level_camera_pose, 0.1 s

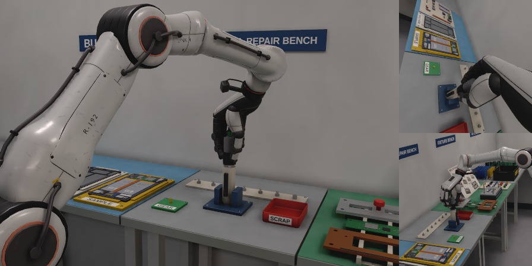R 87 259 1076, 2 100 0, -48 1 88, 28, tips 21 43 176, 30 93 178, 6 93 178, -18 88 173, -39 90 155. Camera 422, 0 18 98, 100 -1 0
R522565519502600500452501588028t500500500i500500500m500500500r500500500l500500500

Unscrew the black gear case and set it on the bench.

R522565519500600499431501572014t501519495i499487497m501493498
